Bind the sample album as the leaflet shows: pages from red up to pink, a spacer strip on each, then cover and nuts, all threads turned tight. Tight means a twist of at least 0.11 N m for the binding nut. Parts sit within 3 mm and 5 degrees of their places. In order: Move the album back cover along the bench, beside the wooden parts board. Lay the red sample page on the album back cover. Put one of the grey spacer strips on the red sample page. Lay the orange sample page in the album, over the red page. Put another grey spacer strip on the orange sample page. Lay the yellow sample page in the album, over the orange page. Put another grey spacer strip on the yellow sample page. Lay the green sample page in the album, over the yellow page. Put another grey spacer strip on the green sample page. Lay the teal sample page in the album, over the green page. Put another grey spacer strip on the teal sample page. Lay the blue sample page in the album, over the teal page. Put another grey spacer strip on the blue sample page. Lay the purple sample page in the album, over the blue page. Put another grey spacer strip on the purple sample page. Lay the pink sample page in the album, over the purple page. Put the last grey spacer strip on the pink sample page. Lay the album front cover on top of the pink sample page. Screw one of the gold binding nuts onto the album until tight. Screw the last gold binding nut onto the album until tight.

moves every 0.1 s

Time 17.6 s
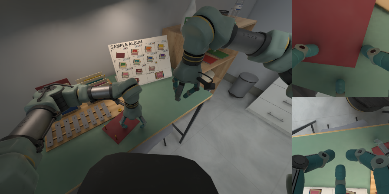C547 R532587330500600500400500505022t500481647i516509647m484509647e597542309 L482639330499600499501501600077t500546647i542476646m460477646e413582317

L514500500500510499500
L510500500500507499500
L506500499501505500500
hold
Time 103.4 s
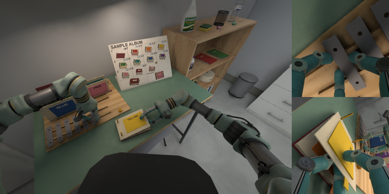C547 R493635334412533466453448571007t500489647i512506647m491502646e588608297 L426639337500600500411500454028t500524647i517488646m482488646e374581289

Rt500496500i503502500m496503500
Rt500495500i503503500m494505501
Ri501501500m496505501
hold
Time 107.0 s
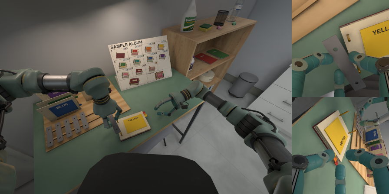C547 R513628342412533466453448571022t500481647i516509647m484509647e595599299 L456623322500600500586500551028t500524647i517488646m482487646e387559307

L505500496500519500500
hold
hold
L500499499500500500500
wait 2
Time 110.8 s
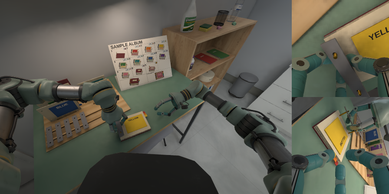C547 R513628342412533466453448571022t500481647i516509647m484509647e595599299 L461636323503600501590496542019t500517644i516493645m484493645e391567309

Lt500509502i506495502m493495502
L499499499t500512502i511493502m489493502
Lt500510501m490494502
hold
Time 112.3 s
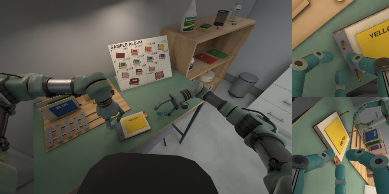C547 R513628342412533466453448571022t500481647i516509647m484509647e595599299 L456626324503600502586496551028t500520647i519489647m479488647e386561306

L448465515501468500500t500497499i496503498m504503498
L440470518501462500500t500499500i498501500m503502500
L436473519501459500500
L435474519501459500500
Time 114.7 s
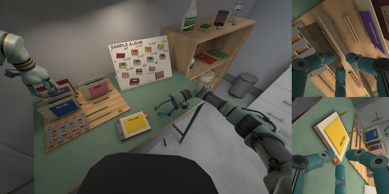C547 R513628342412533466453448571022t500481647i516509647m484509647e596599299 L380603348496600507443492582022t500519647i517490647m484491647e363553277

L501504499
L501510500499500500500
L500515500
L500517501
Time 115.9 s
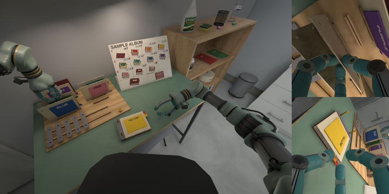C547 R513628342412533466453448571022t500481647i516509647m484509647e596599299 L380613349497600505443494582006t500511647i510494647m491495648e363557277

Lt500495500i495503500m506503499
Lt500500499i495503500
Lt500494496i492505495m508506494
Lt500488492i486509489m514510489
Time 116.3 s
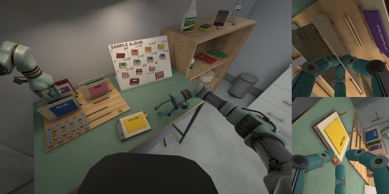C547 R513628342412533466453448571022t500481647i516509647m484509647e596599299 L380613349497600505443494582001t500511646i507496647m494496647e363557277

L501499499t500482490i481511484m521512484
Lm519511485
Lt500484492i482510487
Lt500485492
R501498498501500500500
R500497498503499501500 L501495498
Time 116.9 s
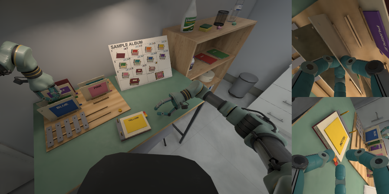C547 R513628342412533466453448571022t500481647i516509647m484509647e596599299 L380613349497600505443494582000t500509646i506496646m495496646e363557277

R498495498505499503500 L501490498
R495492498509498507500 L502480497501500501500
R493489498514497510500 L504470495503500502500
R491485498519495514500 L507455491505500504500
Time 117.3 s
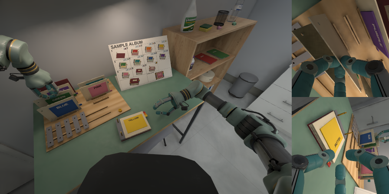C547 R511625342410530467456436563022t500481647i516509647m484509647e596600298 L380606348495600507443491582000t500509646i506496646m495496646e363555277

R489483498522494516500 L511444486508500506500
R488482497524494517500 L519439482509500507500e498477492
R488482497524494517500 L528442480508501506500
R488482497525495518500 L542455481
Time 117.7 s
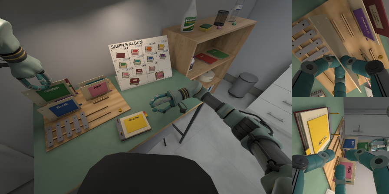C547 R506619342408520468468413538022t500481647i516509647m484509647e594603298 L387586343488598517444479580000t500509646i506496646m495496646e361548273

R487482498525494518500 L555469483500502501500
R487482499525494518500 L567486486494503498500
R487483499524494518500 L574498489491505495500
R488483498524494518500 L577506490488505493500
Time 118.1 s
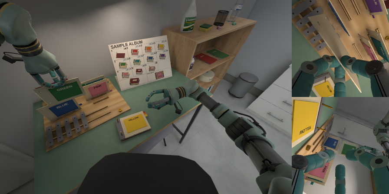C547 R501613342407509465487401508022t500481647i516509647m484509647e590605299 L410581339491599512447485584000t500509646i506496646m495496646e367542282

R488483498524494517500 L578510489487506492500
R489483498522495515500 L578512488486506492500
R490484498519496513500 L578513488486506492500
R492488497514497510500 L578513489486506492500
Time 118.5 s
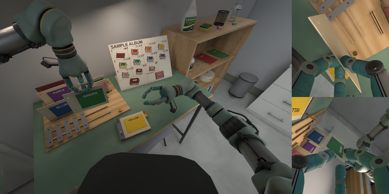C547 R497607341408502461505402482022t500481647i516509647m484509647e585606301 L437586335500600496453504588000t500509646i506496646m495496646e379544298

R495491498510498507500 L577512490486505492500
R498495498505499504500 L571512491487505492500
L562510491489504493500
L546508493492504495500
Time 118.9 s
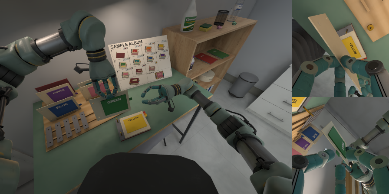C547 R496606341408500460511403476022t500481647i516509647m484509647e582606301 L459590332507598481458520589000t500509646i506496646m495496646e394550312

L531504494495502496500
L516502497497501498500
hold
hold
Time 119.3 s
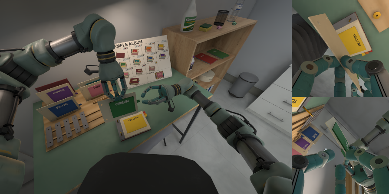C547 R496606341408500460511403476022t500481647i516509647m484509647e583606301 L468592331510597476461526588000t500509646i506496646m495496646e400552315

hold
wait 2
L499499498
hold
hold
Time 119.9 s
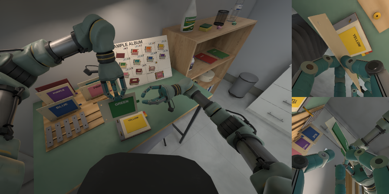C547 R496606341408500460510403476022t500481647i516509647m484509647e583606301 L467592331510597476461526588000t500509646i506496646m495496646e400552315

L500498499
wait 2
R497499497 Lt500481488i478513482m523514481
R493499495499500501500 Li477514481m524515480
R486500491
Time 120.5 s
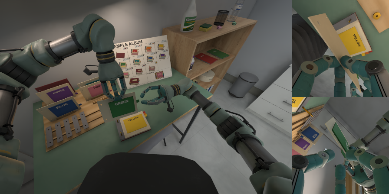C547 R495606340408499460511403477022t500481647i516509647m484509647e582607301 L467592331510597476461526588000t500508646i506496646m495496646e400552315

R482500489499501502500 Lt500481488
R479499488
R479498489
R480498489
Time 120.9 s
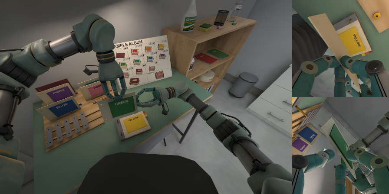C547 R487606337408498461512403477022t500481647i516509647m484509647e580610300 L467592331510597476461526588000t500508646i506496646m495496646e400552315

R481499490
R485499492
R489499495t500505500i495497500m504497500
R495498496m505497500
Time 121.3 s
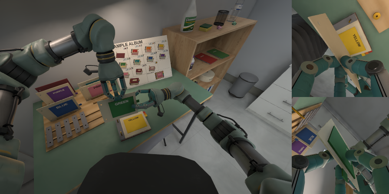C547 R483606334408498461512403477021t500482647i516509647m484509647e577612299 L467592331510597476461526588000t500508646i506496646m495496646e400552315

Rt500505500i495497500m505497500
Rt500505499i494497499m506497499
R501499499t500505500i494497500m505497500
Rt500505500i499499499m505497499
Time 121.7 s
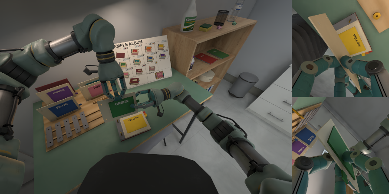C547 R482606334408498461512403477008t500488647i510506648m490505648e577612299 L467592331510597476461526588000t500508646i506496646m495496646e400552315

Rt500505500m501500499
Rt500507499m500501499
Rt500504497i492495496m506497497
Rt500510494i482489490m516491491
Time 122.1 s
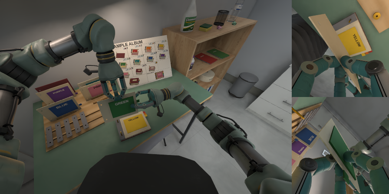C547 R482606334408498461512403477004t500492647i511507647m492504646e577612299 L467592331510597476461526588000t500508646i506496646m495496646e400552315

Rt500517489i473484481m524486483
Rt500520487i471483478m525487481
Rm524489482
hold
Rt500518488i473483479m524488481
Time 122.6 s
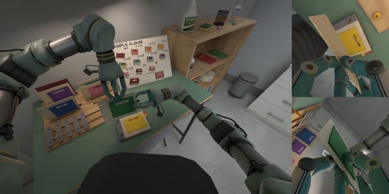C547 R482606334408498461512403477000t500493646i509506647m494502645e577612299 L467592331510597476461526588000t500508646i506496646m495496646e400552315

hold
Lt500485492i482511487m519512486
Lt500495497i493504496m507504496
Lt500501500i501500500m499500500
Lt500502500i502499500m498499500
Lt500503499i503498499m497499499
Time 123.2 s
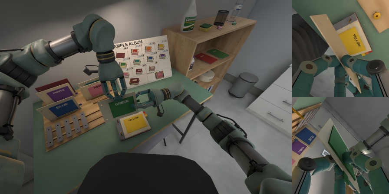C547 R482606334408498461512403477000t500493646i510506647m494502645e577612299 L467592331510597476461526588003t500511646i508495646m494495646e400552315

Lt500503499i503498499m497498499
Lt500507500i506497500m493496500
Lt500507500i506497501m493497501
Lt500504501
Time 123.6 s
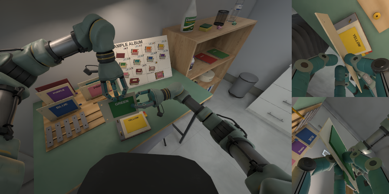C547 R482606334408498461512403477000t500493646i509506647m494501645e577612299 L467592331510597476461526588015t500518646i512493646m488492646e400552315

Rt500519488i473484479 Lt500500501m497499501
L500498499
L500491500
L499483503
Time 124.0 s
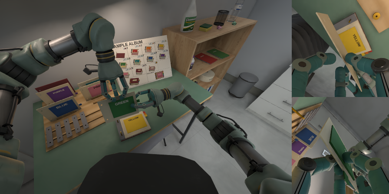C547 R482606334408498461512403477000t500493646i509506647m494501645e577612299 L467591331510597476461526588018t500518647i515491646m485491647e400552315

L499476504
L499476504
R502499499498500498500 L499483502
R503501499494500496500
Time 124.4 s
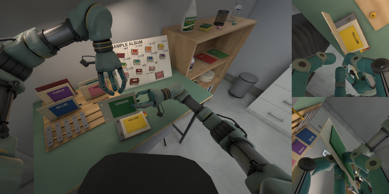C547 R482606334408498461511403478000t500493646i509506647m494501645e577612299 L466583333510597476461526588018t500518647i515491646m485491647e401546315

R506504499488501493500
R509506499482502490500
R512508499476502487500
R514510499472502484500e510497498
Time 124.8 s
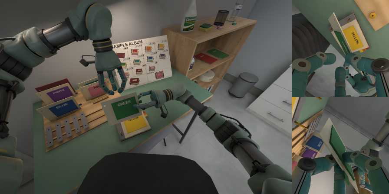C547 R485609334407501462500400497000t500493646i509506647m494501645e580611299 L466583333510597476461526588018t500518647i515491646m485491647e401546315

R514511499470502482500
R514511499469503481500 L500499499500499500500t500504500i504498501m496498500
R515511499468503481500 L495503499500494501500t500512500i511494501m489494500
R515511499468503482500 L489510498499486503500t500512500i511494500m489494500
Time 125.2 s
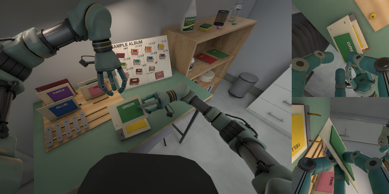C547 R490613335407508464479408533000t500493646i509506647m494501645e585609298 L466584333510597476459526588026t500522647i518490647m482490647e401546315

R514511499468502482500 L477521498497474506500
R513511499469502482500 L467531497496464509500
R512510499472502484500 L455541498496458510500i502499500m498499500
R511509499476502486500 L448548497496456511500
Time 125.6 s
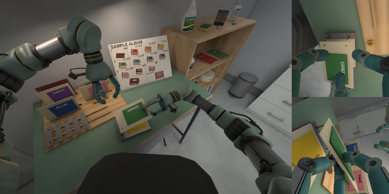C547 R495619335409515462461437567000t500493646i509506647m494501645e588606299 L453596333511597477423523560044t500530647i526485647m474485647e392554310

R508506499482502490500 L444551497495456511500
R506503499488501493500 L444552496496456511500
L444552497500456512500
L446552496504455513500
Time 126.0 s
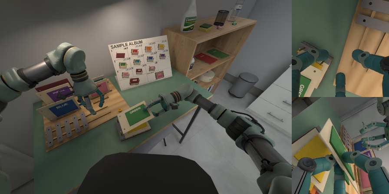C547 R497620335410517461458450576000t500493646i509506647m494501645e590604299 L436612332510597478402514517044t500530647i526485647m474485647e378566298

R501499499 L450547496510455513500
R501499499500500500500 L457541495513456513500
L468530496514463510500
L480520497511473507500
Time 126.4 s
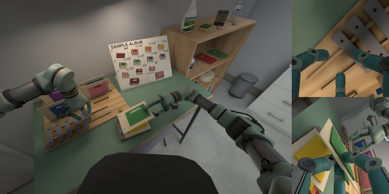C547 R497620335410517460457451576000t500493646i509506647m494501645e590604300 L419629331502600496408501462045t500530647i526485647m473485647e369574284

L490509498507485504500
L497503499
hold
hold
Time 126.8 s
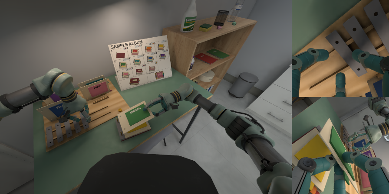C547 R497620335410517460457451576000t500493646i509506647m494501645e589604300 L417631331500600500411500454045t500530647i526485647m473485647e367575281

hold
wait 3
L502498499
hold
hold
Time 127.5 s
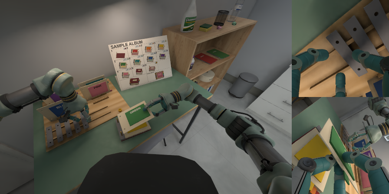C547 R497620335410517460457451576000t500493646i509506647m494501645e589604300 L417631331500600500411500454045t500530647i526485647m473485647e367575281

hold
R499500497501500501500 L501501498
R497501496501501502500 L501504498
R493504495502501504500 L501508499500501500500
R491506494502502505500 L501511499
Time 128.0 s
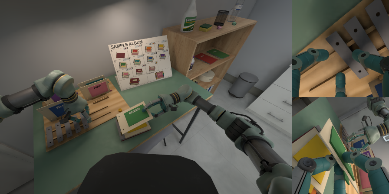C547 R496622334409515461459448575000t500493646i509506647m494501645e589606299 L417633331500600500411500454045t500530647i526485647m473485647e367576281

R491506494502501505500 L501511499
R493505494502501504500 L501510499
R496502496 L501508499
R499502498 L501507499
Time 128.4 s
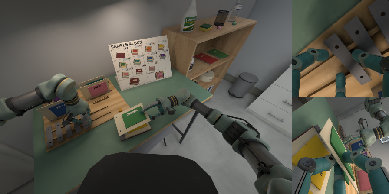C547 R493624333408512463462445575000t500493646i509506647m494501645e588609297 L417637331500600500411500455045t500530647i526485647m473485647e368578281

R501502499 L501505498
R501503499 L501503499
R501504498
R501504498 L501499499
